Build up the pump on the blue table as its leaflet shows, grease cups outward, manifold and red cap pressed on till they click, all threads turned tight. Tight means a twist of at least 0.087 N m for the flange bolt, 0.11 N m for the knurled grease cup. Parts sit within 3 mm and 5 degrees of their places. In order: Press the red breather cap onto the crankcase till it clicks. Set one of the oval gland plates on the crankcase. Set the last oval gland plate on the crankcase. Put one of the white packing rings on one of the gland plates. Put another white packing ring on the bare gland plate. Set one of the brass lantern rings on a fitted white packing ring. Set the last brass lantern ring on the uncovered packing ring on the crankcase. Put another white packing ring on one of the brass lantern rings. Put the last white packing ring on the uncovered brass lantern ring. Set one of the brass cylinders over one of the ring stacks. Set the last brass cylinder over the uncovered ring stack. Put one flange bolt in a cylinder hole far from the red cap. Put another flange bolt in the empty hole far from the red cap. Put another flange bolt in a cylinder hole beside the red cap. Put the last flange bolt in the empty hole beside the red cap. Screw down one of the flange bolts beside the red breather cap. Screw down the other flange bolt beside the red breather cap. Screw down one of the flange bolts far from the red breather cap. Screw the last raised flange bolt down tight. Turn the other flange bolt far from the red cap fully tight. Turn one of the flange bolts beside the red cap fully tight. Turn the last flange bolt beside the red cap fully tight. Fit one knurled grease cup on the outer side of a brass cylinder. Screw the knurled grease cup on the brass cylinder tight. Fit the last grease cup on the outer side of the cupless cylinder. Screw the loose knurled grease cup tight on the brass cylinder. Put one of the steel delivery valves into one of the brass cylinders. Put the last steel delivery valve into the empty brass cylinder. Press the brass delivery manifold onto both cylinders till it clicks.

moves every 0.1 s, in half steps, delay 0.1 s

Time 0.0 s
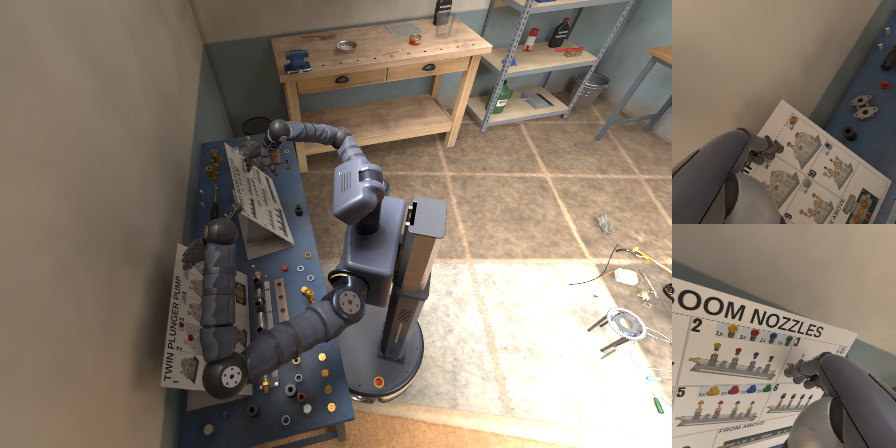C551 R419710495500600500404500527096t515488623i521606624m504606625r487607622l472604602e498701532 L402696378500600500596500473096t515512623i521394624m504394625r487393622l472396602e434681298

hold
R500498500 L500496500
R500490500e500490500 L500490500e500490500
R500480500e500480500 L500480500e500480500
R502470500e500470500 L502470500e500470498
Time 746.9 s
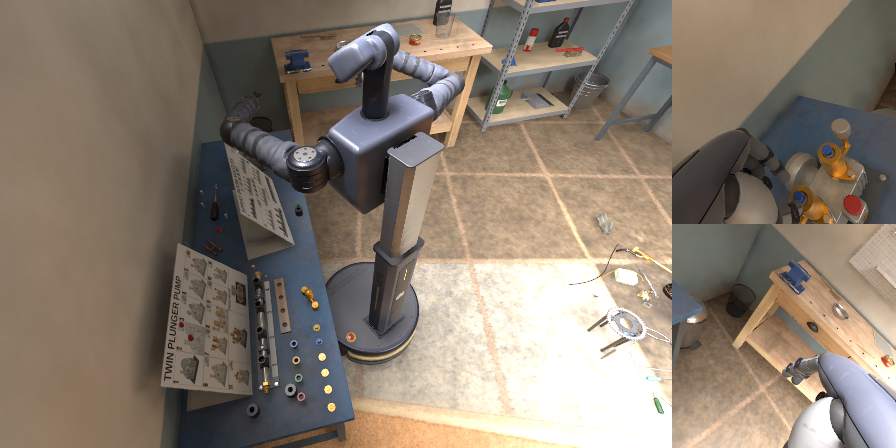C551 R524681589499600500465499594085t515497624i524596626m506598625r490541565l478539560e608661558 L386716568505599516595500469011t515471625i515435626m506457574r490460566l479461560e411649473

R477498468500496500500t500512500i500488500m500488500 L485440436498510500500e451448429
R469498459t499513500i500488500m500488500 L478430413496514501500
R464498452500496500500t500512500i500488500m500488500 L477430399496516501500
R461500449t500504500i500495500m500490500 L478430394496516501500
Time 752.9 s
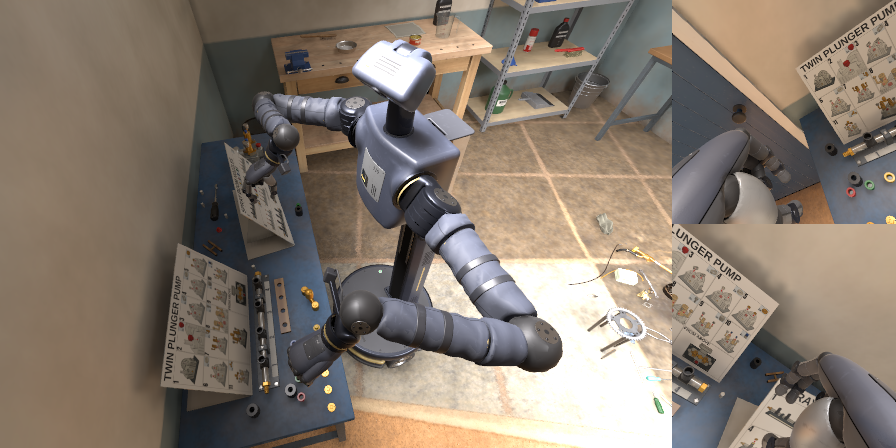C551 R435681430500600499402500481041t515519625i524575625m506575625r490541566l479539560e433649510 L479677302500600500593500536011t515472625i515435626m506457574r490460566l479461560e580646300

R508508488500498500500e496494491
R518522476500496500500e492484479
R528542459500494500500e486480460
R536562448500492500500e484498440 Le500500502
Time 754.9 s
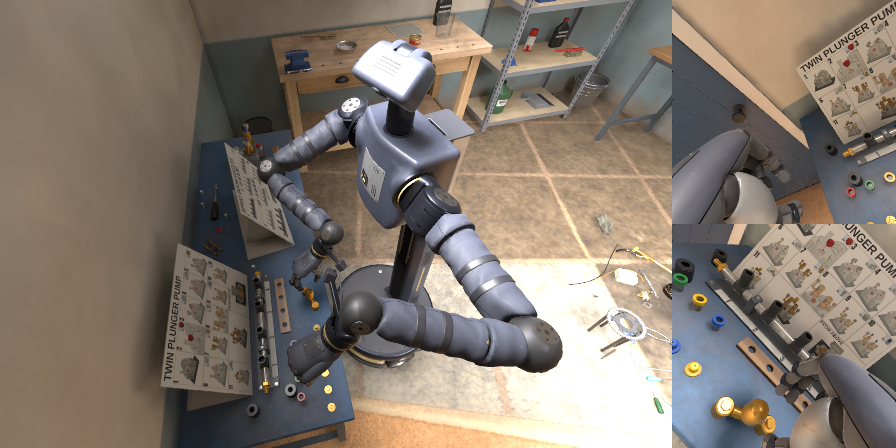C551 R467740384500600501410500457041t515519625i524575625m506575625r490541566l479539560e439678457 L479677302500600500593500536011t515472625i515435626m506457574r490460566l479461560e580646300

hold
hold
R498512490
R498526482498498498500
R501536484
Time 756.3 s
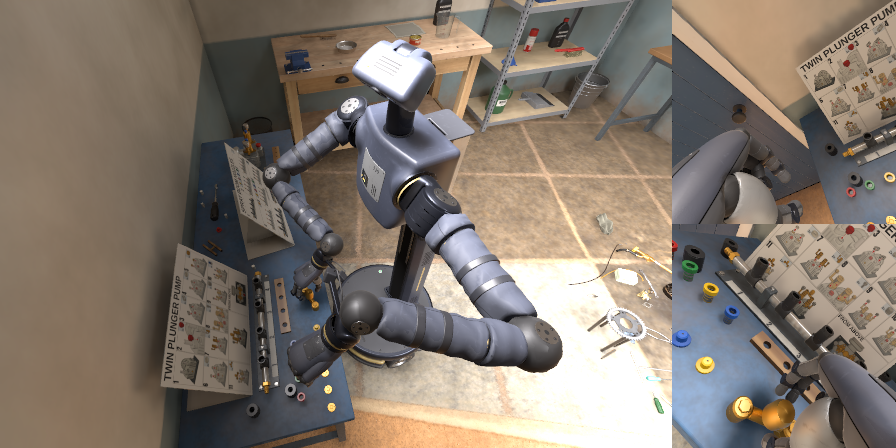C551 R467750381500600499410500456041t515519625i524575625m506575625r490541566l479539560e442684456 L479677302500600500593500536011t515472625i515435626m506457574r490460566l479461560e580646300

Rt500512500i500488500m500488500
Rt500512500i500488500m500488500
R500500500t500504498i500499499m500498498
Rt501515494i499495497m500494496r500500498l500500498
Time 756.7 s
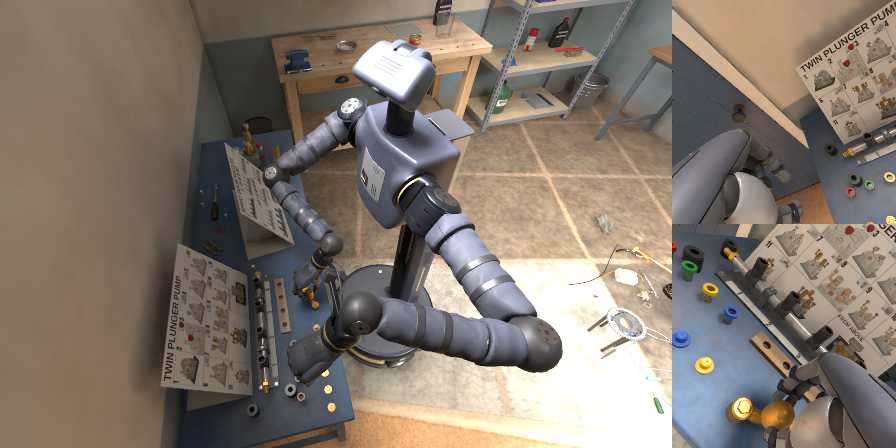C551 R467750381500600499410500456023t515527626i524565626m506565627r490541566l479539560e442684456 L479677302500600500593500536011t515472625i515435626m506457574r490460566l479461560e580646300

Rt502526490i498491496m500490494r500500497
Rt502526490i498489496m500488494l500500497
Rt503526490i498486496m500486494r500500497
Rt503526491r500500497l501500498
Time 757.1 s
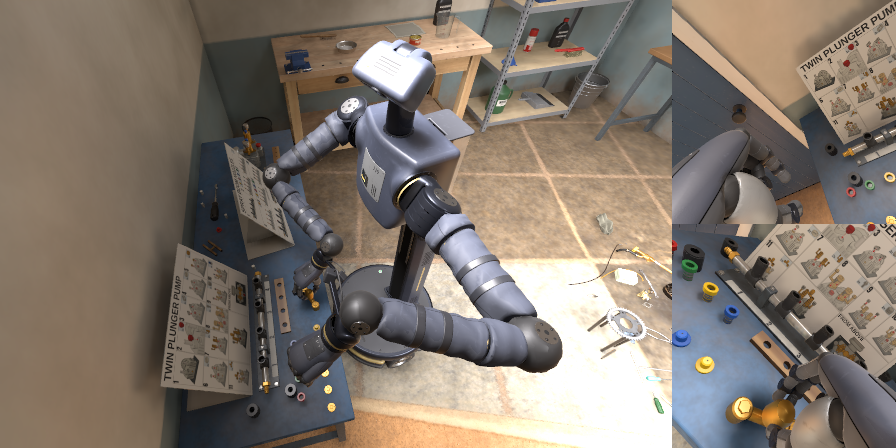C551 R467750381501600499410500456021t515530624i524566625m506566625r490541563l479539557e442684456 L479677302500600500593500536011t515472625i515435626m506457574r490460566l479461560e580646300

Rl501501498
Rr500500497l501501498
Rt502523492i498489496m499487495l500500498
Rt502518494i498491497m499490496r500501497l500500498
Rl500500498
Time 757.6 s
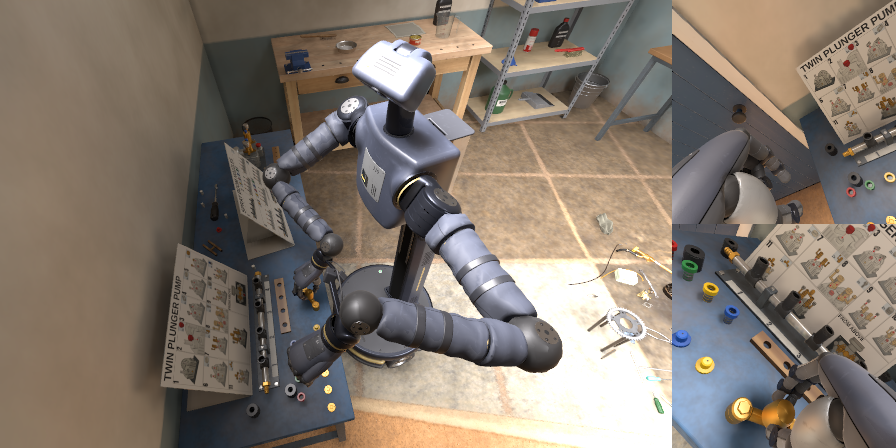C551 R467750381501600499410500456021t515529624i524565625m507566625r490541559l479540554e442684456 L479677302500600500593500536011t515472625i515435626m506457574r490460566l479461560e580646300

Rl500501498
Rr499501498
R500496500
R500480500
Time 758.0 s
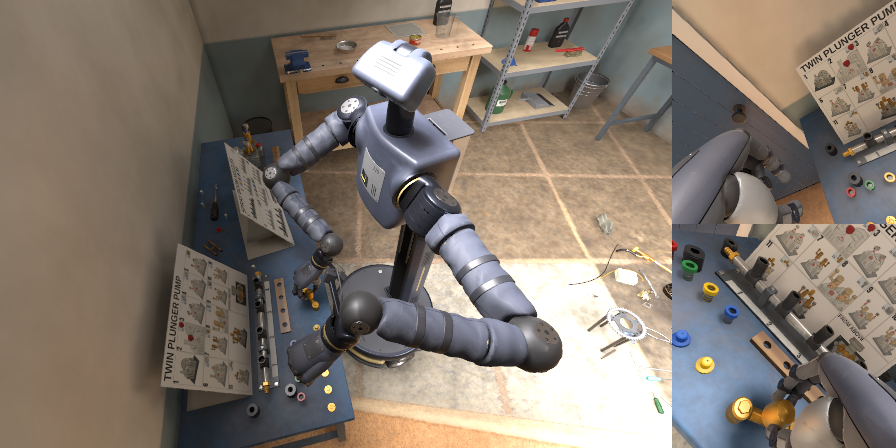C551 R467750381501600499410500456022t515529624i524565625m506566625r490542556l479541552e442684456 L479677302500600500593500536011t515472625i515435626m506457574r490460566l479461560e580646300

R500464500e491480496
R500462502r500501500l500501499
R502468502t502519494i498490497m500489496
R500482502t502522493i498488497m500488496
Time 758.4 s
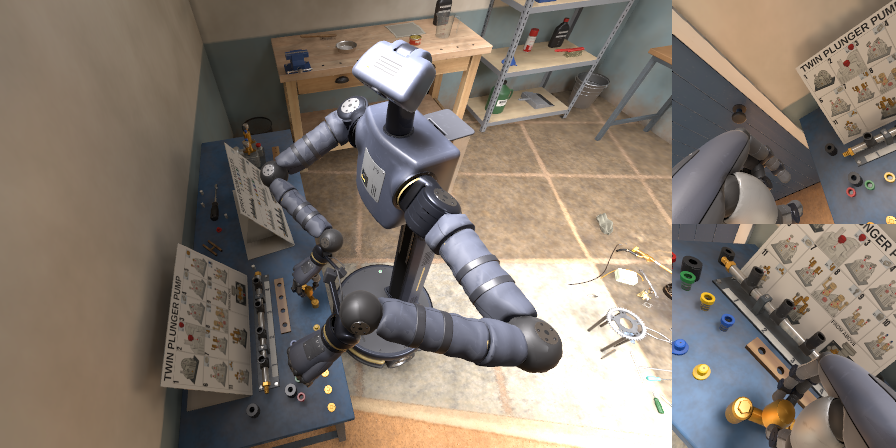C551 R467743381500600499410500456022t515529624i524565625m506566625r490543556l478542551e441680456 L479677302500600500593500536011t515472625i515435626m506457574r490460566l479461560e580646300

R500492500t503525491i498487496m500487495
Rt503526491m499486495
Rt503526490
R498496500
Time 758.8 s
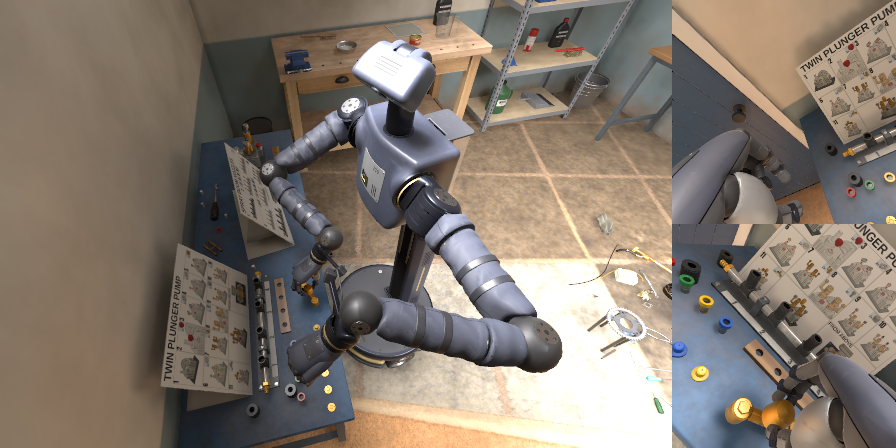C551 R467743381500600499410500456021t515529624i524565625m506566625r490543556l478542551e440680456 L479677302500600500593500536011t515472625i515435626m506457574r490460566l479461560e580646300

R491480506
R482458512500502500500
R470430521500504500500e474458524
R457408527500504500500e468442533
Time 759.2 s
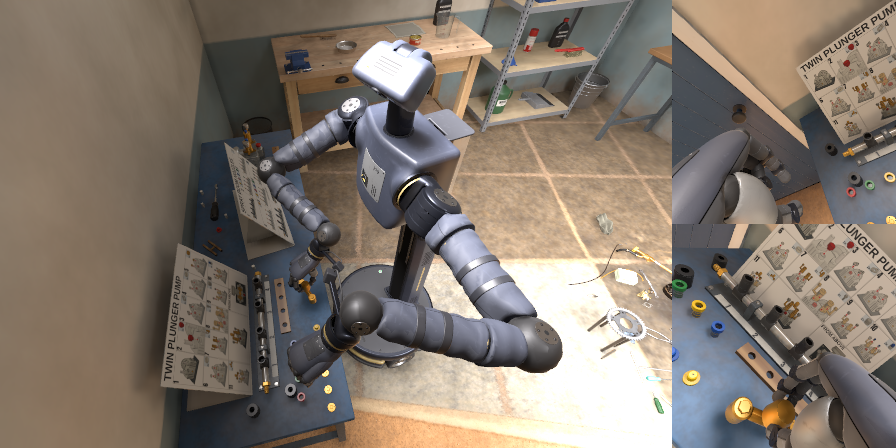C551 R463734383500600499410500457021t515530624i524565625m505566625r490543556l478542551e437675459 L479677302500600501593500536011t515472625i515435626m506457574r490460566l479461560e580646300

R449392531500506500500e466434542
R448386533500506500500e470434545
R448382533500506500500e475432546
R448382533502506500500e479434547
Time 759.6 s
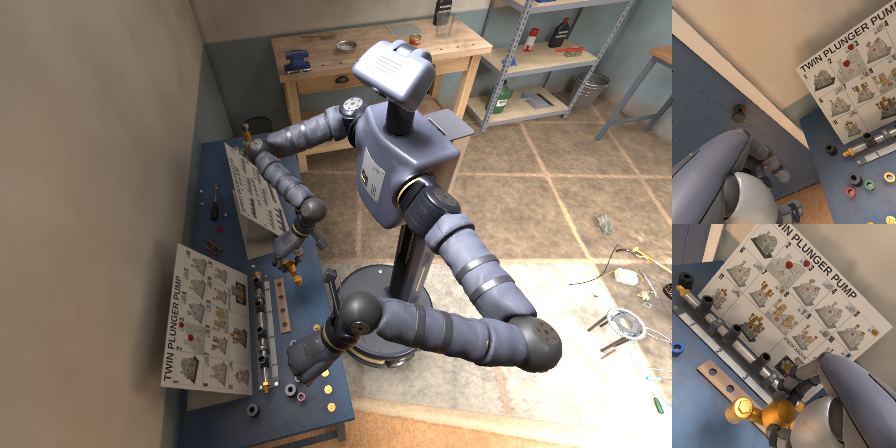C551 R453711390500600499408500461021t515530624i524565625m505566625r490543556l478542551e431661468 L479677302500600501593500536011t515472625i515435626m506457574r490460566l479461560e580646300

R446384536502506500500e482432553
R445386540500506500500e489434553
R445394552500506500500e491440567
R444402567500506500500
